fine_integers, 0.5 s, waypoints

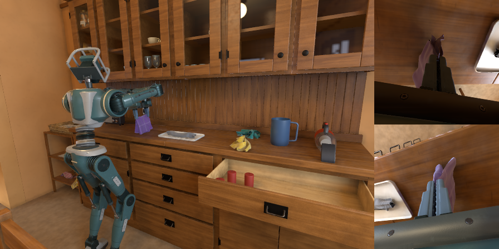R 378 -63 334, -1 -16 -99, 7 98 -16, 2. L 508 -71 335, -1 -17 -98, -8 -98 17, 3. Base. Camera -851 -1266 599, 85 50 -20, 50 -87 -3
37787,-6345,33441,-1106,-31217,2590,232,50763,-7132,33478,29660,-1126,13,286,0,0,0

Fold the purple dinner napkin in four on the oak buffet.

37621,-5356,32733,-1090,-30668,5984,0,50662,-6135,32667,27428,-1022,-139,320,4,-6,-1
